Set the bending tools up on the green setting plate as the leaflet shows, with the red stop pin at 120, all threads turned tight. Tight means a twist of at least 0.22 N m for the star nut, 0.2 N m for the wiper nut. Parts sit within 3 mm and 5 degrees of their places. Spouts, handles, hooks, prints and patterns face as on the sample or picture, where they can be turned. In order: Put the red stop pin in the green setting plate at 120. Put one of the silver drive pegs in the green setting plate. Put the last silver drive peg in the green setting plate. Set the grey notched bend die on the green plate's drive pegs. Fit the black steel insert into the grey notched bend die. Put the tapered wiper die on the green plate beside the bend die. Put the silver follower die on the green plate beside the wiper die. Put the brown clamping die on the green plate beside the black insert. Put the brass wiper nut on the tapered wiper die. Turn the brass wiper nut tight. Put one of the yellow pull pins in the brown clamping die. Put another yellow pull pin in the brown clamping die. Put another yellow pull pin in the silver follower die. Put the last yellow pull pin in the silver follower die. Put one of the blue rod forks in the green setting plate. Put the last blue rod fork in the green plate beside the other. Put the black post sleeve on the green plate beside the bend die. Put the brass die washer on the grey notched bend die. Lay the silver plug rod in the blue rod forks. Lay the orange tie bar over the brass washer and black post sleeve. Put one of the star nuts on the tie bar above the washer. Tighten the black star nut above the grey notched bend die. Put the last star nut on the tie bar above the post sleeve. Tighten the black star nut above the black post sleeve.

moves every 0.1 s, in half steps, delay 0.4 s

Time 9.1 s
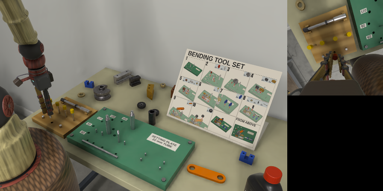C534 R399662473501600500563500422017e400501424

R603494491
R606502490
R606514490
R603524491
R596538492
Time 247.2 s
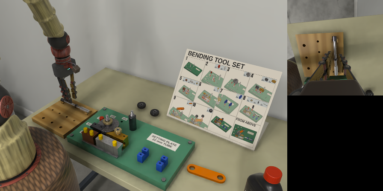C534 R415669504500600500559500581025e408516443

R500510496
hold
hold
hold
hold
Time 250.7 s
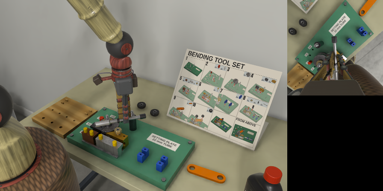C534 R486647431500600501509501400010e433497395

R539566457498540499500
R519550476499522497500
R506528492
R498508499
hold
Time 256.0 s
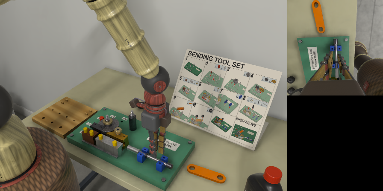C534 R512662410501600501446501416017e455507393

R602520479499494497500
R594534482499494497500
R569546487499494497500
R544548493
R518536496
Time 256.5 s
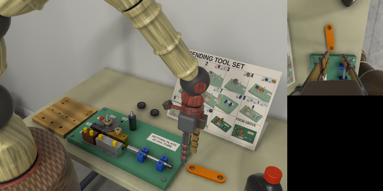C534 R540664405499600500452500412048e471517391

R503518499
R496506500
hold
hold
hold
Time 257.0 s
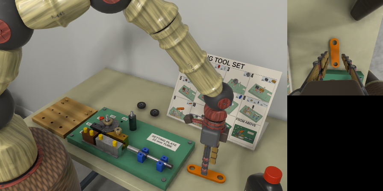C534 R551674403499600500455500411048e482527391

R499502502
R500510500
R498522499
R498528499500500500460
R497524501500500500460
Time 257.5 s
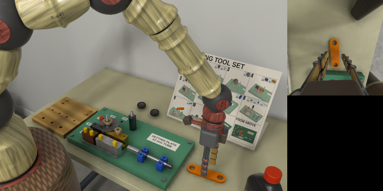C534 R551675403500600500455500411048e482528391

R497514501501500498460
hold
R496498498
R498498499500500500460
R498498499500500500462
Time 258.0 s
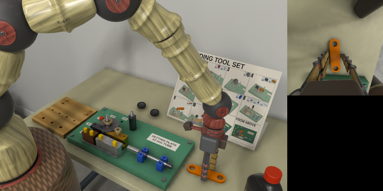C534 R552682403500600500455500411048e485532391

hold
hold
hold
hold
R498492499
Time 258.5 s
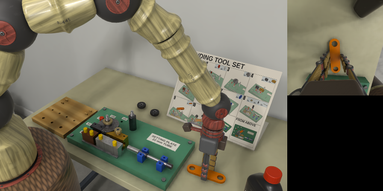C534 R552682403500600500455501411036e485532391

R498484499
R498472499
R497460501
R496452500
R491450504500498500500
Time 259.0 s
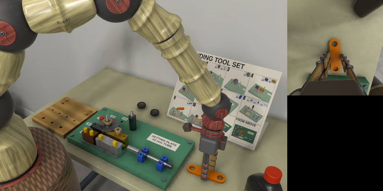C534 R552681402500600500455500411036e485532391

R477454515500494500500
R459454529500490500500
R436454542500484500500
R419454554499478502500
R411456558499476502500
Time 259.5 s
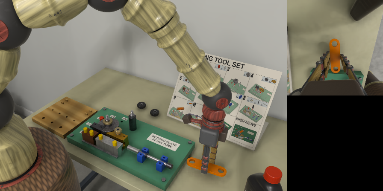C534 R550671404501600501456501410036e479524391

R410454560500476500500
R407456561502476501500
R407456561501476503500
R407456561501476503500
R409456562501476503500
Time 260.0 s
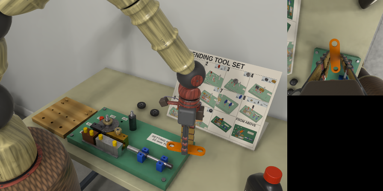C534 R530660417501600500474500403036e463512397

R409458562501476503500
R409462562499476502500
R409472562500476500500
R410482560502476501500
R411490558503476504500
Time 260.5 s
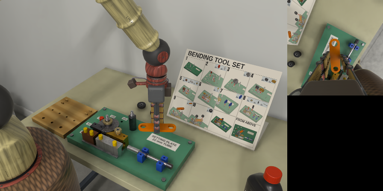C534 R506650434501600500496500400036e445502401

R416496556501478503500
R430502546501482503500
R448508532502486501500
R471514517
R488516505
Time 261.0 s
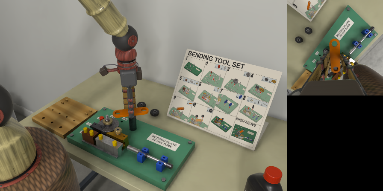C534 R484646448501600500516499401036e433498403

R498508499501500503500
hold
hold
hold
hold
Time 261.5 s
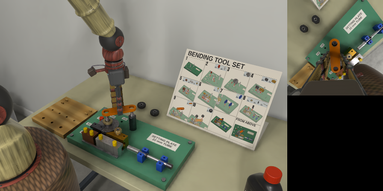C534 R475650455500600500524500403036e431499407

hold
R502496496
hold
hold
hold
R499498497
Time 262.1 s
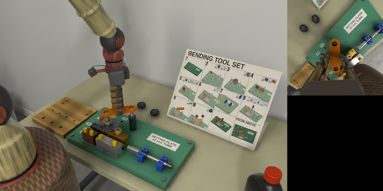C534 R475650455500600500524500403036e431499407

hold
R499500497
R499500497
R499502497
R499502497
R499504497
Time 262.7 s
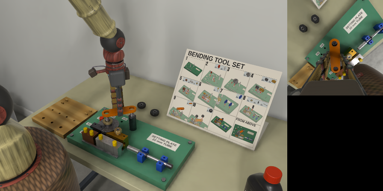C534 R475651455500600500524500403036e431500408

R501504498
R501506498
R499508497
R500508496
R500508496
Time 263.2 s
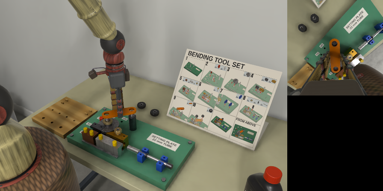C534 R475653455500600500524500403036e432501409

R499506497
R499504497
R499502497
R499502497
R499502497
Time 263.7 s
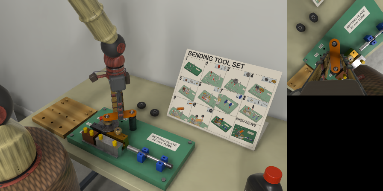C534 R475656455500600500524500403036e433502410

R500500496
hold
hold
R499496497
hold
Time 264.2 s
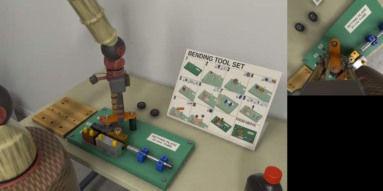C534 R475658455500600500524500403036e434503411

R499498497500498500510
R499498497500498500508
hold
hold
hold
hold
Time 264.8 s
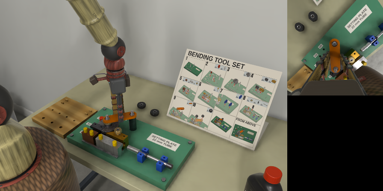C534 R475658455500600500524500403036e434503412

hold
hold
hold
hold
R499488497
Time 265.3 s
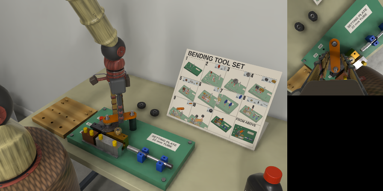C534 R475658455500600500525500403044e435503412

R501476498500500500510
R505456503500494500500
R514446512500482500500
R533452532500462500500
R552470548500442500500
R567486563500428500500
R575500569500420500500
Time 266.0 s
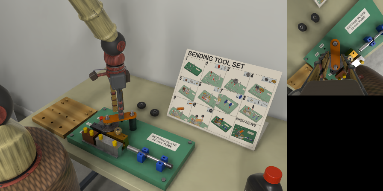C534 R476652456500600500528500404044e433501410

R576520572500414500500
R573540568501414498500
R570560566503416499500
R567574563503422499500
R555578547503438499500
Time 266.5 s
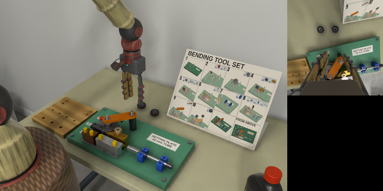C534 R492648471500600499577500437054e439504416

R538572532504458497500
R518550513504478497500
R505526503502492496500
R499508497
hold
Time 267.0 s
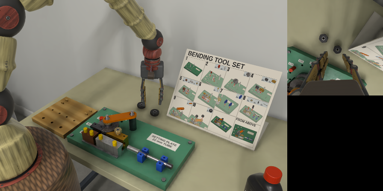C534 R509666487499600499600501499054e456522433

hold
hold
R501504498
R501514498
R502526496
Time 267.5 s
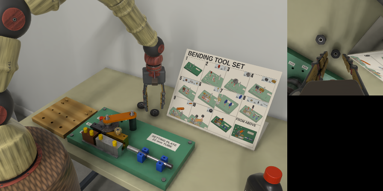C534 R510672489501600500600499505054e459528436

R502534496502500501460
R501530498502500501460
R499518497500500500460
R499506497
R497500496500500500460
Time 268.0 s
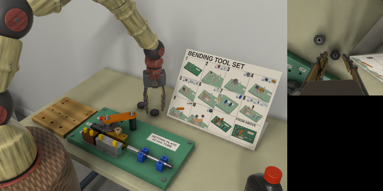C534 R511676489500600500600500505054e460530437

R499496497501500498460
R499496497501500498490
R499496497500500500490
R499496497500500500490
hold
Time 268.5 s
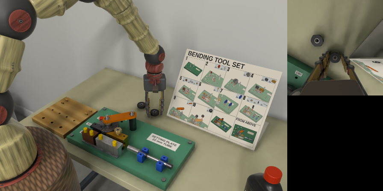C534 R511681489501600500600499505040e461533439

hold
hold
hold
hold
R502488496
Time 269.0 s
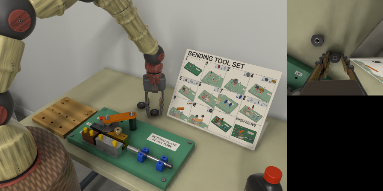C534 R510680489501600500600499505039e461533439

R500476496502498501500
R495454493502492501500
R487434487500482500500
R471418477500462500500
R457412465499444502500
R447410458499430502500
R441414453497422501500
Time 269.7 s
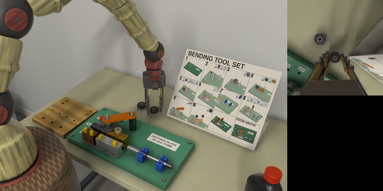C534 R510674488501600501600499509039e460530437

R437424451497416501500
R439436452499416502500
R439458452499416502500
R440480450499416502500
R438492449497416501500
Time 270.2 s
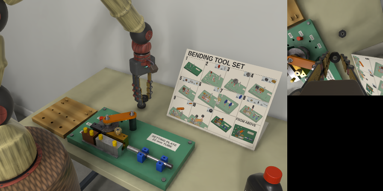C534 R495651477501600500573499568039e444508422

R438496449499416502500
R437496451499416502500
R439496452500418500500
R442496451500420500500
R446498455499426502500
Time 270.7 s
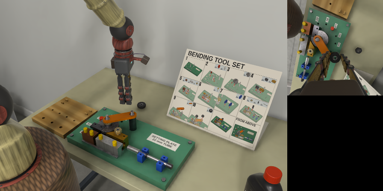C534 R481645466501600500512500599039e434501413

R459502466499444502500
R473510478499462502500
R487516487499480502500
R496516494
R500508496
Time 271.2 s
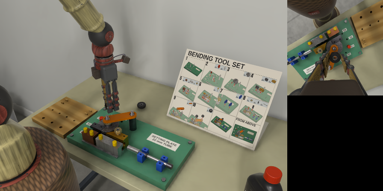C534 R465646454501600500444500583039e424496403

R500500496
hold
hold
R499498497
R499500497
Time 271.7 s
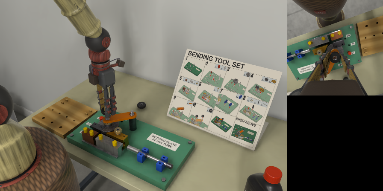C534 R463649452500600500434500575039e424497404

R499502497
R499502497
R499504497
R499506497
R499506497
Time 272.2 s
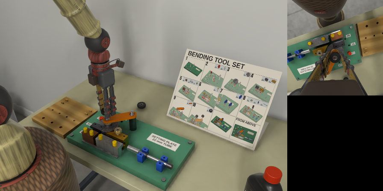C534 R463650452500600500434500575039e424497404

R499506497
R500504496501500498500
R500504496
R499502497
R499502497
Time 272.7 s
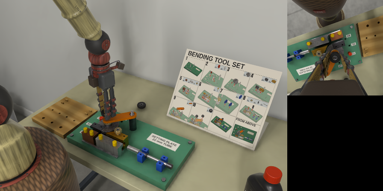C534 R463652452500600500434500575039e425498405

hold
hold
R499498497500528500500
R499498497500560500500
R499498497500588500500
R499498497500604500500
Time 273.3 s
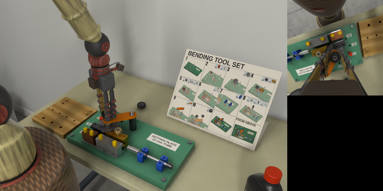C534 R463653452501600500434500575039e425498406

R499498497500612500500
R499498497502614501500
R499498497502614501500
R499498497500614500500
R499498497500614500500
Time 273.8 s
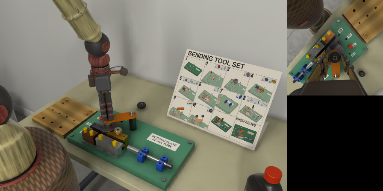C534 R463653452501600500487500599039e425498406

R497498496502614501500
R497498496502614501500
R497498496500614500500
R499498497500612500500
R499498497501612498500
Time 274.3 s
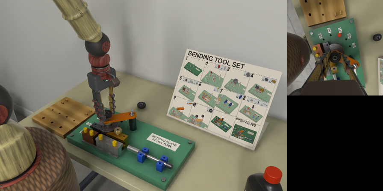C534 R463653452501600500579500561039e426498406

R498498499501614498500
R498498499501614498500
R498498499501614498500
R498498499501614498500
R498498499500614500500
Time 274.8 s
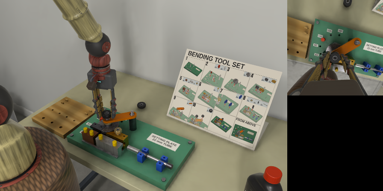C534 R463653452500600500589500454039e426498406

R498498499500614500500
R498498499500614500500
R498498499500614500500
R499498497500614500500
R499498497500614500500
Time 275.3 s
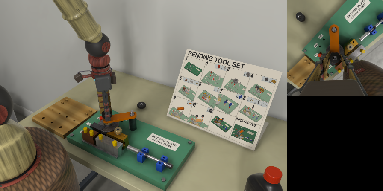C534 R463653452500600500515500401039e426498406

R499498497500614500500
R499498497500612500500
R499498497500612500500
R499498497500610500500
R499498497500598500500
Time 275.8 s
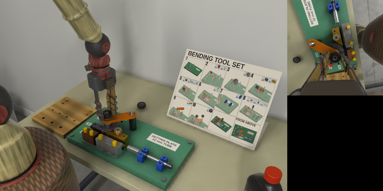C534 R463654452500600500416500446039e426498406

R499498497500578500500
R499498497500544500500
hold
R499498497500502500500
hold
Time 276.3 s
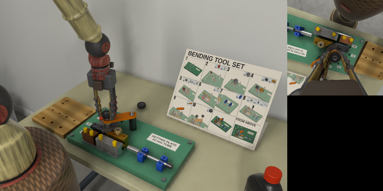C534 R463654452500600500407500537039e426498406

hold
R499498497500500500510
R499498497500500500509
hold
hold
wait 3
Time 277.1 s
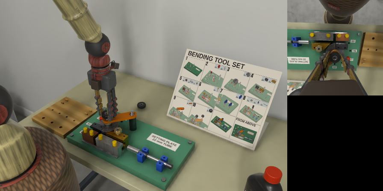C534 R463654452500600500413500549039e426498406

hold
R502498496500494500500
R501498498500470500500
R499496497500440500500
R499496497500412500500
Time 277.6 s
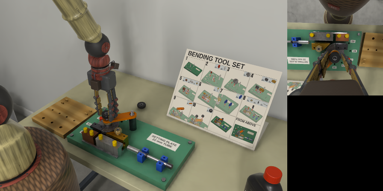C534 R463654452500600500413500549049e426498406

R499496497500394500500
R499498497500388500500
R500498496500388500500
R500498496500386500500
R501496498500386500500
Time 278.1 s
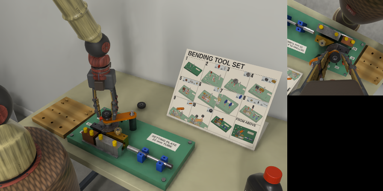C534 R463654452500600500400500501048e426498407

R501496498500386500500
R501496498500388500500
R499498497499388502500
R499498497499386502500
R499496497500386500500
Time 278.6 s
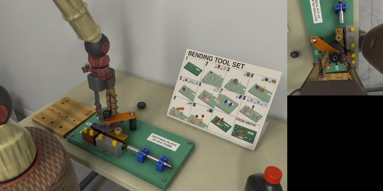C534 R463654452501600500458500409048e426498407

R500496496500386500500
R500496496500386500500
R501498498500388500500
R501498498500388500500
R501498498500386500500
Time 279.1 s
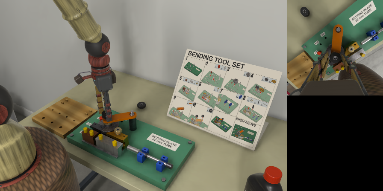C534 R463654452501600500548500412048e426498407

R499496497500386500500
R499496497500388500500
R499498497500388500500
R499498497500386500500
R499498497500386500500
